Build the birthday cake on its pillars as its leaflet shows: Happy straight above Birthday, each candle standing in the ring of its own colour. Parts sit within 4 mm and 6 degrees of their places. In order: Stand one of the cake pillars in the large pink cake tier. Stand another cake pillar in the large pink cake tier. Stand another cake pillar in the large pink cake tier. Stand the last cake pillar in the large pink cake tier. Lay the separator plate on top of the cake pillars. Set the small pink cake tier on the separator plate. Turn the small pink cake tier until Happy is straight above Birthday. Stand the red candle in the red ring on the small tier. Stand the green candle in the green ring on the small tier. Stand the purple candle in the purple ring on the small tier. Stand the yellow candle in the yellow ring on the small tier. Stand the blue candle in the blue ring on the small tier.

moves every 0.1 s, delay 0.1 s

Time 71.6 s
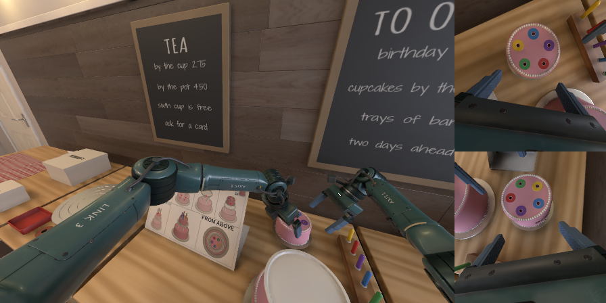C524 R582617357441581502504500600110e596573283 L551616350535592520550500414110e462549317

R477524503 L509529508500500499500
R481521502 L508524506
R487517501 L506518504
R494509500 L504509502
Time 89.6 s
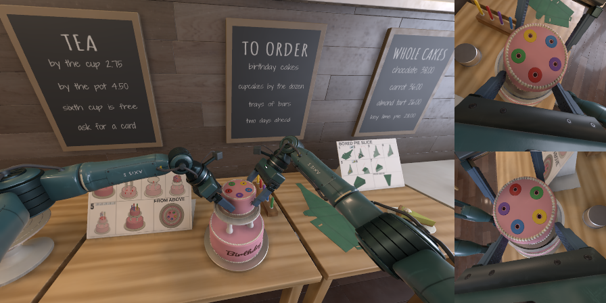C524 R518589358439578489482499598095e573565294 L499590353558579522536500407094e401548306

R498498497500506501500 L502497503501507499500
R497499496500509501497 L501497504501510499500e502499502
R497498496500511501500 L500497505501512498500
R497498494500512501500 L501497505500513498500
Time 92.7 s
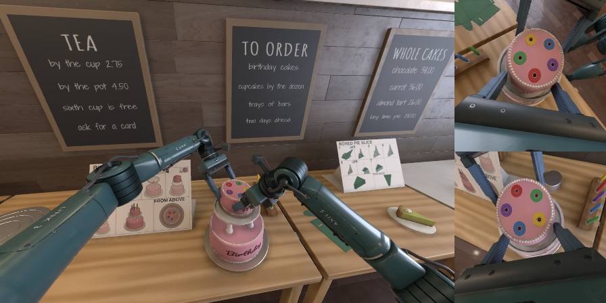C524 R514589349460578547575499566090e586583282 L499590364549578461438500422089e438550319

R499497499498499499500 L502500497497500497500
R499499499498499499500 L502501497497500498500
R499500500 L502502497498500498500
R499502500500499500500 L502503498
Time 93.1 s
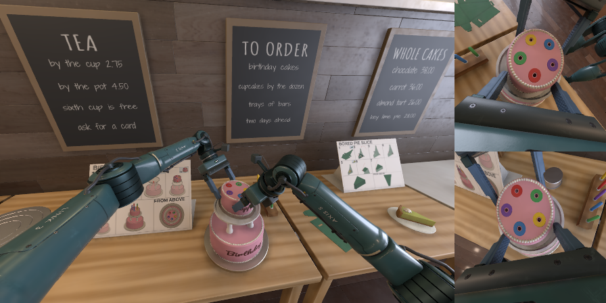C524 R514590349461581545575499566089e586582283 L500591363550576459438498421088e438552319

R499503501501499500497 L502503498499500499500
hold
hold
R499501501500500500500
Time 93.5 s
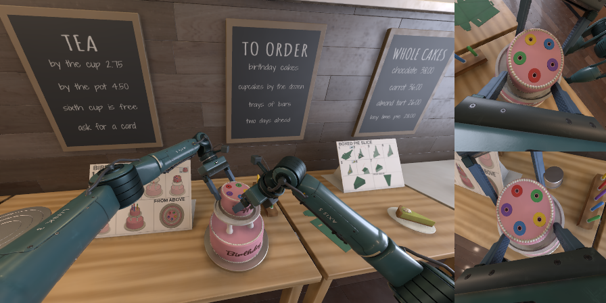C524 R514590349461581545575499567089e586583283 L499592363551576458439498421088e439552319

L502501499
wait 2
R499501500500500500522 L501500500500500499523
R500501499
R502500498 L499500502
R503500497 L497500503
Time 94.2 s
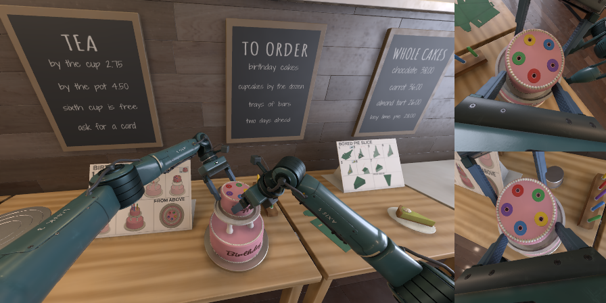C524 R514590349461581544575499567100e586583283 L500592363551575458439498421097e439552319

R502500498
hold
hold
R504490495 L496493503
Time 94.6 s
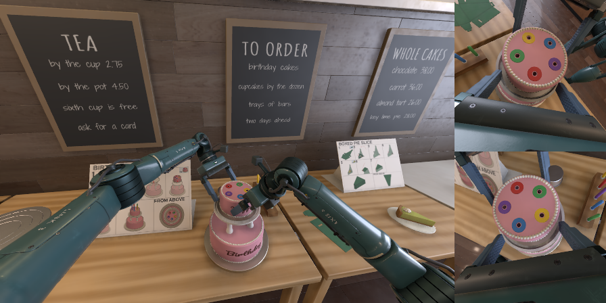C524 R514590348461581545575499567110e587583282 L499592364551575458439498421110e439552319

R509479490e506495500 L491485507
R513470486e508492500 L488477509
R513467485 L487475510
R509468490 L489477510
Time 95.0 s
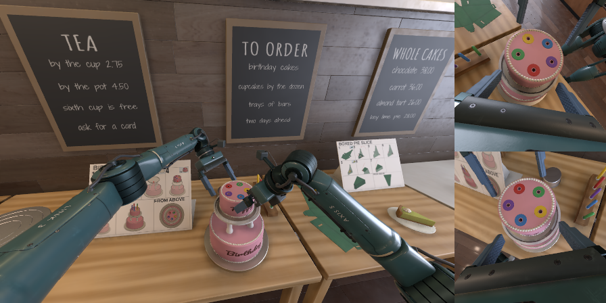C524 R518581344461581545575499567110e590580283 L495585367552575458439498421110e443547319

R504475495 L492483508
R501485499 L495491504
hold
hold
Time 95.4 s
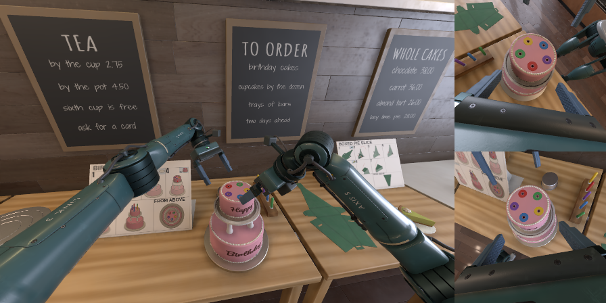C524 R520573341461581545575499567110e590576284 L492579370552575458439498421110e449544319

hold
hold
hold
B500499501
B500497505
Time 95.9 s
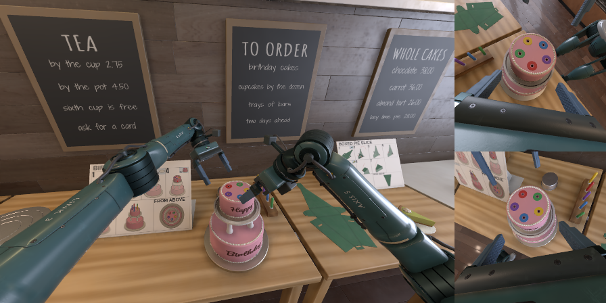C524 R520572342461581545575499567110e590576285 L492579369551575458439498421110e449544319

B500493511
B500489517
B500485522
B499481527
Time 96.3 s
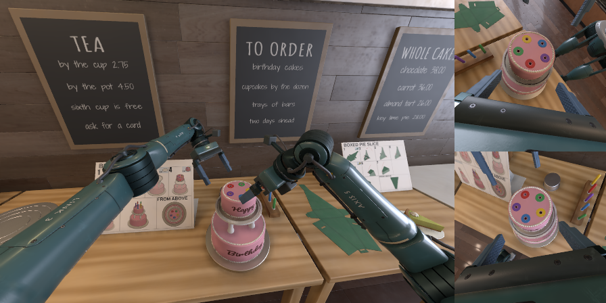C524 R520572342461581545575499567110e590576284 L492579369551575458439498421110e449544320

B499478532
B499475537
B500472541
B500470545
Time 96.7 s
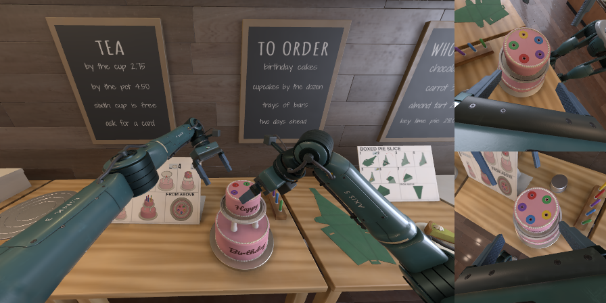C524 R520572342461581545575499567110e590576284 L492579369552575458439498421110e449544320

B500467549
B499465552
B499463554
B500463556
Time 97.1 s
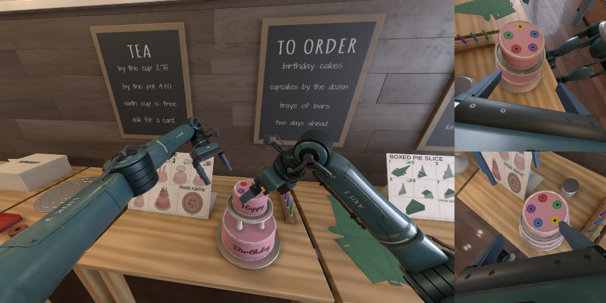C524 R520572342461581545575499567110e590576285 L492579369552575458439498421110e449544319

B500462558
L500500501 B500461559
B500460559
B500460558
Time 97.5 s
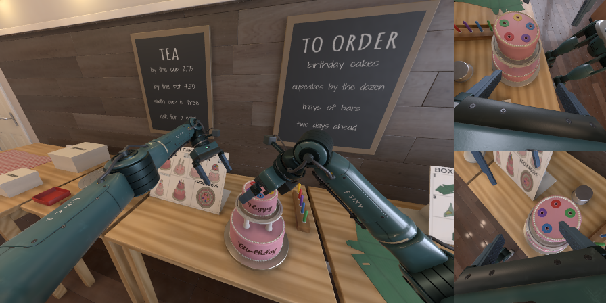C524 R520572342461581545575499567110e590576285 L492579370552575458439498421110e450544319

B500461558
B500462556
B500463555
B500465552
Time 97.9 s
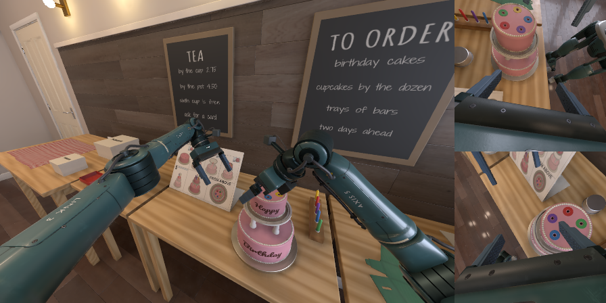C524 R520572342461581545575499567110e590576283 L492579370552575458439498421110e450544320

B500467549
B499469546
B499472542
B499475537
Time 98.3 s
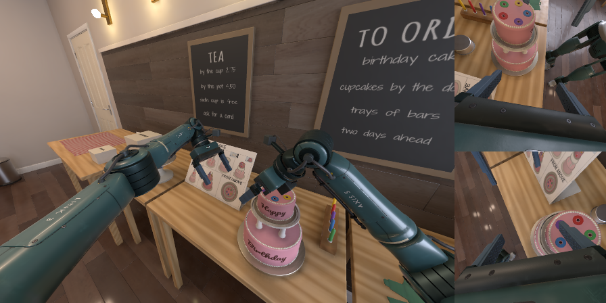C524 R520572342461581545575499567110e590576285 L492579370551575458439498421110e450544319

B500478533
B500481528
B499485523
B499489517
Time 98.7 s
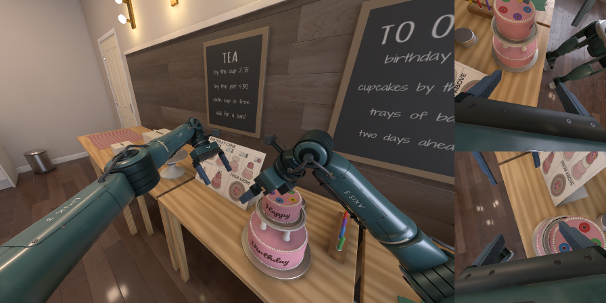C524 R520572341461581545575499567110e590576284 L492579370551575458439498421110e449544319

B500492512
hold
hold
hold
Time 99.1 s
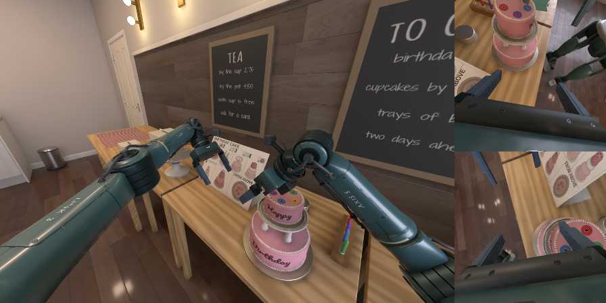C524 R520572341461581545575499567110e590576285 L492579370551575458439498421110e449544319

hold
hold
R502500500500500500492 L501500500
R509500501500502500500 L503497495500498499500
R517500503500504500500 L505493489499497498500
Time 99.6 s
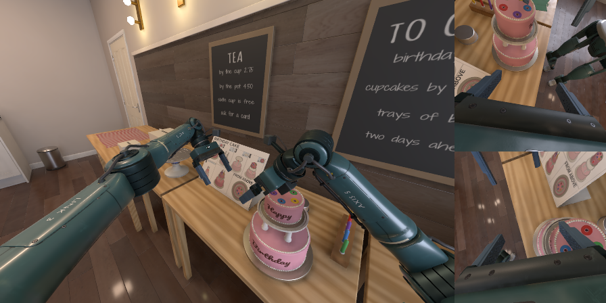C524 R520572342461581545575499567107e590576284 L492579370551575458439498421110e450544319

R523500504500506500487 L505491484499495498500
R533500505500508500500 L510487477499493497500
R542500506500510500482 L513483471499492496500
R548499507501511500500 L514480466498491495500
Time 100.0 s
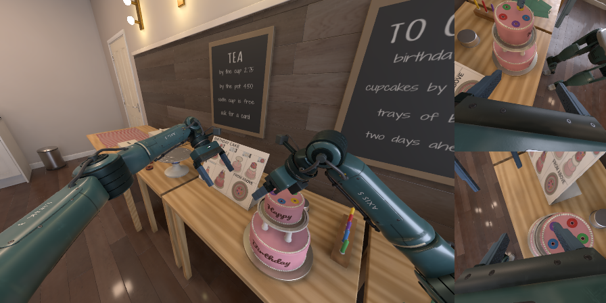C524 R530573343465581548580499560089e596576281 L495575363556573461444499417110e431546318

R553500508501512500482 L516477463497490495500
R556500508501513500500e522501481 L517477462497489495500
R556500508500514500487e519501482 L517477463498489495500
R556501508500514500500 L514480468498490495500
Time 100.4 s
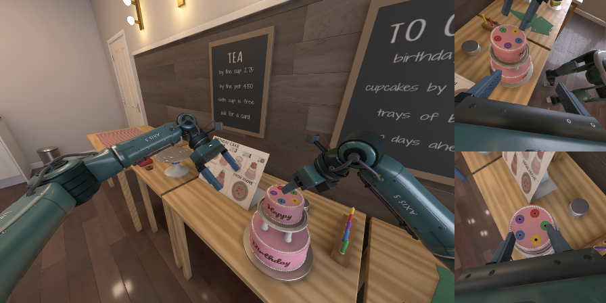C524 R552572347473580554589499545063e606576273 L502566348566568468457500410110e415547314

R556503508500513500493 L510484475498493496500
R555508508501513500500 L507491485499496497500
R554514508501513500493 L503496494
R551522507500512500500
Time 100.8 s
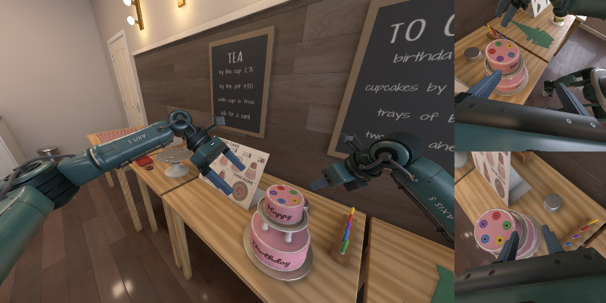C524 R579575351486579559597499525044e615576263 L507559337573563475467501405110e408547310

R548528506500511500500
R544533505501511500500
R542536505501510500500
R540538505500510500500
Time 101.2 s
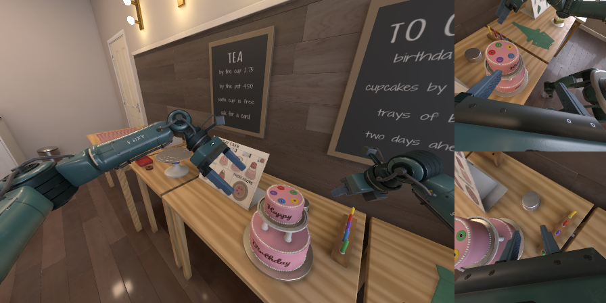C524 R598587353495579561600500509040e619579255 L507559337573563475467501405110e408547310

R540538505500510500500
R539538505501510499500e498512490
R540538504501509499500
R534533504500508500500
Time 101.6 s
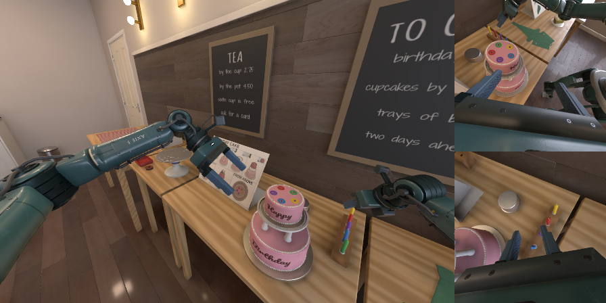C524 R613601355503579561600500496040e619582251 L507559337573563475467501406110e408547310

R527525503500507500500
R516516502
R506507500
R501501500
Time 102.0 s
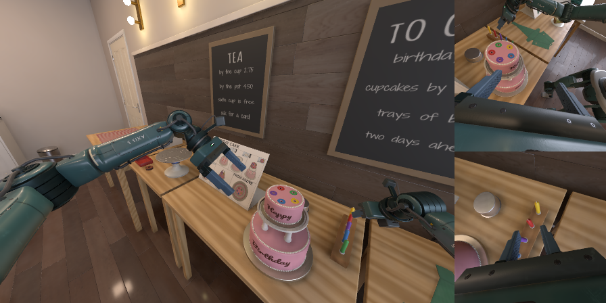C524 R625613357508579561599500487040e618585250 L507559337573563475467501406110e408547310

R500499500500501500500
hold
hold
hold
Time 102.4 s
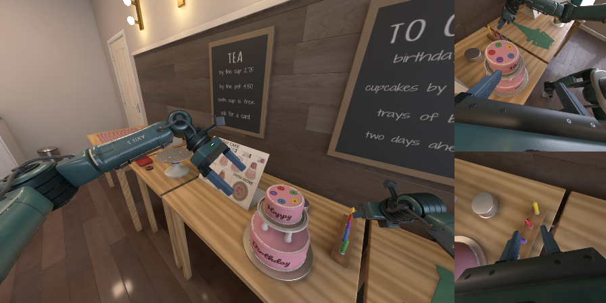C524 R626613357509579561599500486040e618585250 L507559337573563475467501406110e408547310

hold
R499510509
R500520518
R501525521499500501500
R503524519
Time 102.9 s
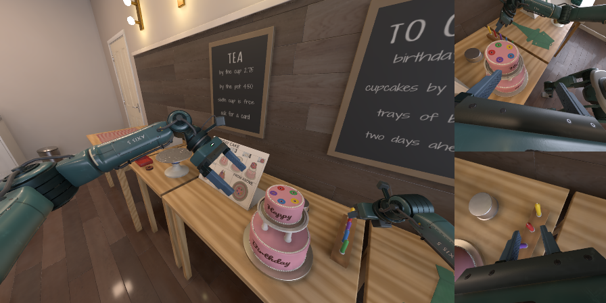C524 R626618362508579561599501486040e616586253 L507559337573563475467501406110e408547310

R502522517
R502519514500500499500
R501511508
hold
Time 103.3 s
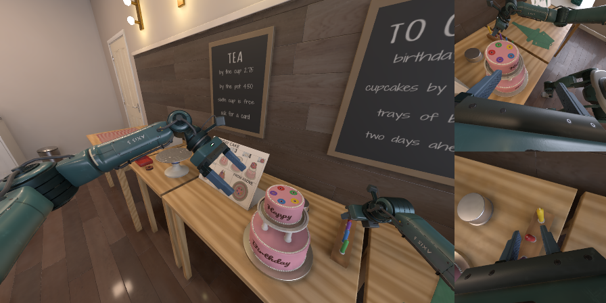C524 R626627369508580560599501486040e610587261 L507559337573563475467501406110e408547310

hold
R500500500500500500460
hold
R500500500
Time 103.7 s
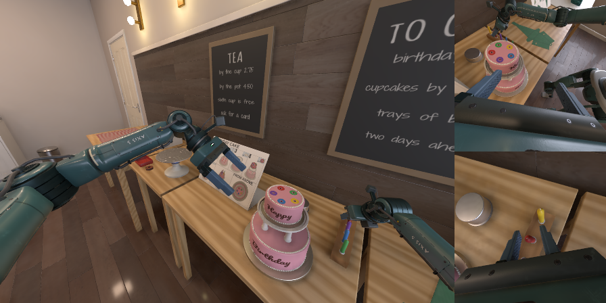C524 R626627369508580560599500486034e610587262 L507559337573563475467501406110e408547310

hold
hold
hold
hold
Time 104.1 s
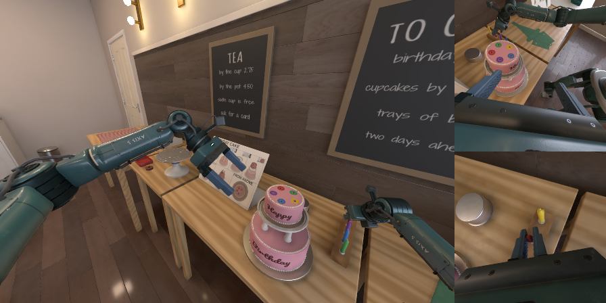C524 R626627369508580560599500486011e610587262 L507559337573563475467501406110e408547310

hold
R500486500
R500471500
R499459501
R495456501
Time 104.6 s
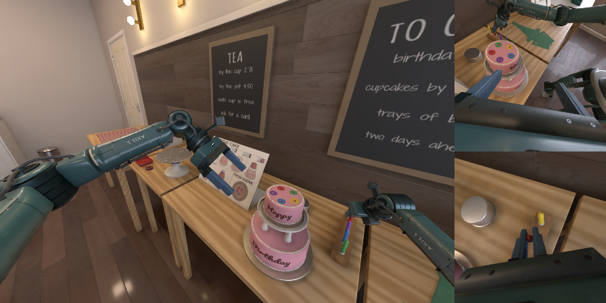C524 R626619369508580560599500486011e612584262 L507559337573563475467501406110e408547310

R489452500500499500500
R482450499500497500500
R477449499500497500500
R474450500500497501500
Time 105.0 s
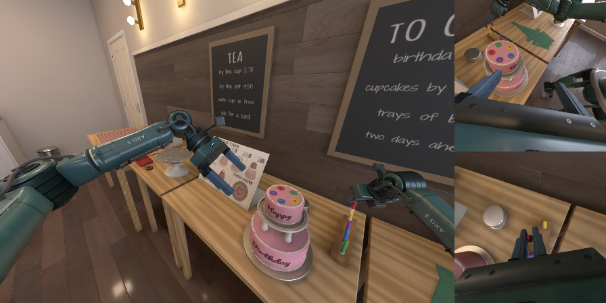C524 R622601368507579560599500488011e614579263 L507559337573563475467501406110e408547310

R470452499501496501500e497488512
R465455499501495500500
R459463499500494500500
R453470498500494500500
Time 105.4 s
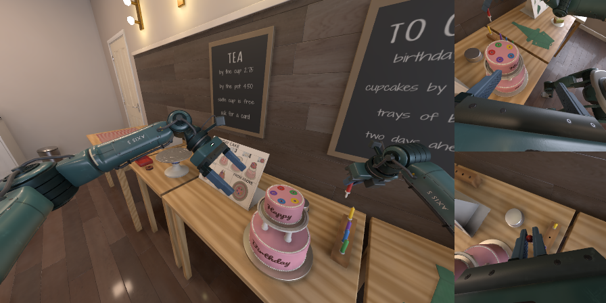C524 R609581368503579562600501494011e613573268 L507559337573563475467500406110e408547310

R448478498501493500500
R445484498501493500500
R443489497501493501500
R443490497501493500500
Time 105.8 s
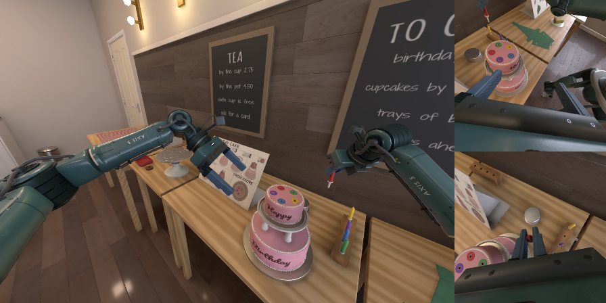C524 R585570366497578562600500504011e607571275 L507559337573563475467501406110e408547310

R444490497500492500500e479499518
R444490497500492500500e476499519
R443490497501493501500
R446491497501493501500
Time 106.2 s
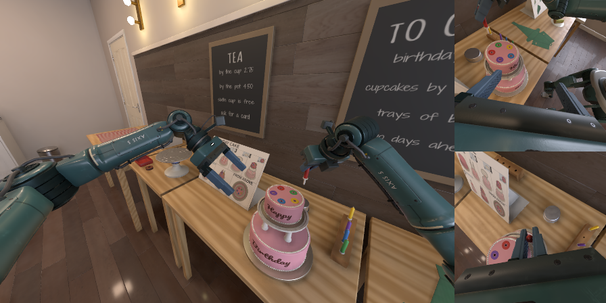C524 R564566365491578562599500514011e600570281 L507559337573563475467501406110e408547310

R460498498501494500500
R475505499
R488506500
R496503500
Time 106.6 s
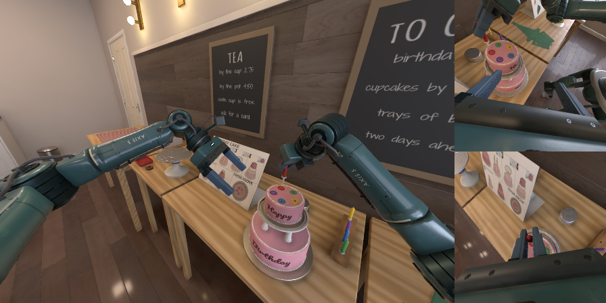C524 R545565364486577562598500522011e592570286 L507559337573563475467501406110e408547310

R500501500500499500500
hold
hold
R501504498
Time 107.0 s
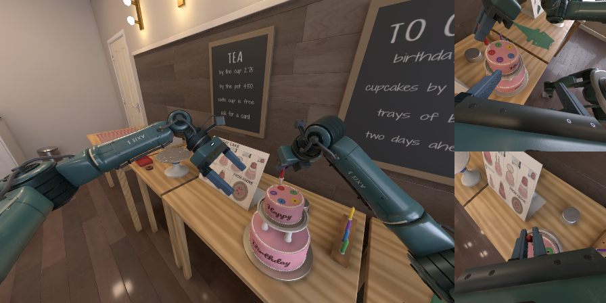C524 R545566364485577562597500522011e592570285 L507559337573563475467501406110e408547310

R502507497
R502509498
R501510498
R500510499
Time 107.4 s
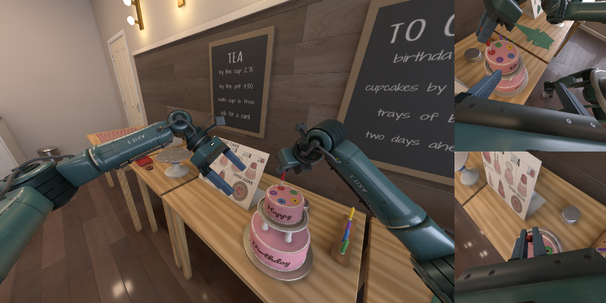C524 R546569363485577562597500522011e594573284 L507559337573563475467501406110e408547310

R500510500
R501511500
R501512500
R500508500
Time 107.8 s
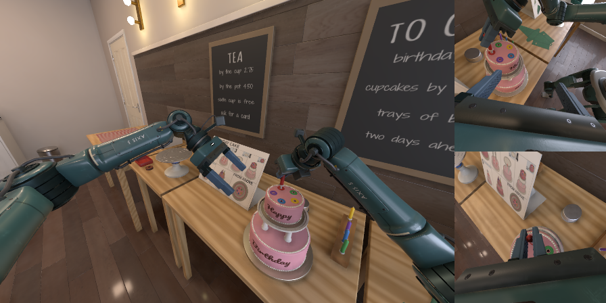C524 R546573363485577562597500522011e594575282 L507559337573563475467501406110e408547310

hold
hold
R500500500499500500517
hold
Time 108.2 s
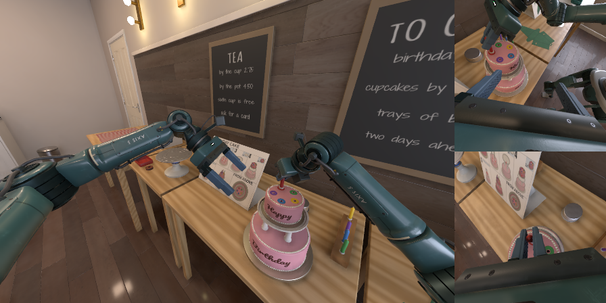C524 R546575363485577562597500522011e594576282 L507559337573563475467501406110e408547310

R499500500500500500500
hold
R500500500
hold
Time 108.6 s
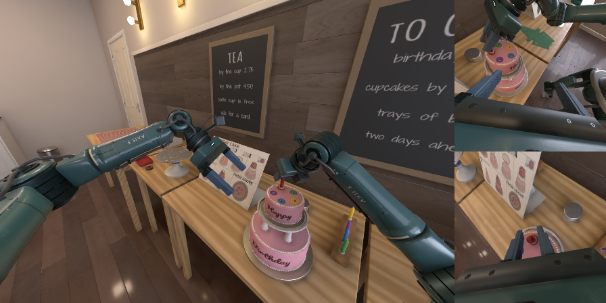C524 R546575363486577562597500522028e594576282 L507559337573563475467501406110e408547310

hold
hold
R502490492
R505480483
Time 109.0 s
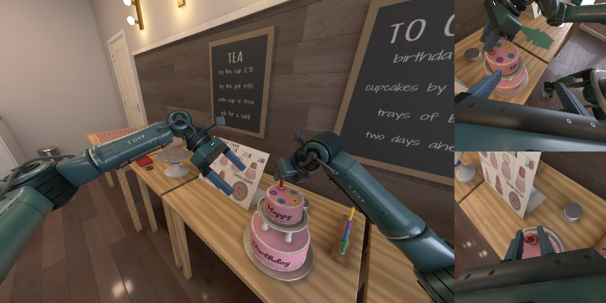C524 R546575363485577562597500522028e594576282 L507559337573563475467501406110e408547310

R512476475500501500500
R520482471499503500503e515499490
R531499473499504500500
R539518477498505500504
